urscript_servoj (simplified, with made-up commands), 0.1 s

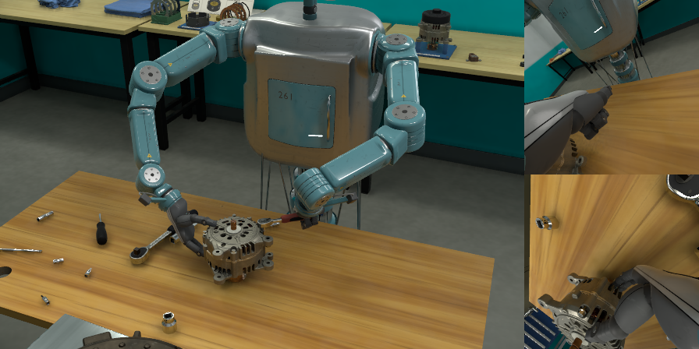R joints 89 29 -127 65 0 36 -111, 571 -72 94, 13 99 0, 1 0 -100, 80, tips 20 -1 125, 21 94 125, 3 94 125. L joints 84 21 -92 58 114 -91 -103, 484 153 98, -4 14 -99, 77 64 6, 0, tips 54 -100 78, 24 -43 56, 5 -41 54. Torso joints 288. Base. Camera 1671 512 958, -81 -33 -48, -37 93 -1
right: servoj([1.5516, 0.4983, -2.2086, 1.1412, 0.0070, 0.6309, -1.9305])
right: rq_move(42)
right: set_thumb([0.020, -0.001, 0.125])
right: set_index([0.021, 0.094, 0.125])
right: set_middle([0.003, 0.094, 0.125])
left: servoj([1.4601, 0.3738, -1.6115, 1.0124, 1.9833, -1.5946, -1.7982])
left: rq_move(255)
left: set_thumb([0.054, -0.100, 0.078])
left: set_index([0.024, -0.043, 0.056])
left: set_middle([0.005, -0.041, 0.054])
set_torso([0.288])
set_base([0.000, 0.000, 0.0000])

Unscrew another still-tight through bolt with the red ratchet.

right: servoj([1.5408, 0.4769, -2.2043, 1.1109, 0.0115, 0.6514, -1.9258])
right: rq_move(83)
right: set_thumb([0.024, 0.054, 0.114])
right: set_index([0.020, 0.058, 0.121])
right: set_middle([0.004, 0.074, 0.123])
left: servoj([1.4829, 0.1914, -1.6812, 0.6663, 1.9585, -1.7612, -2.1373])
left: set_index([0.023, -0.048, 0.055])
left: set_middle([0.005, -0.046, 0.052])
set_base([0.000, 0.000, -0.0003])
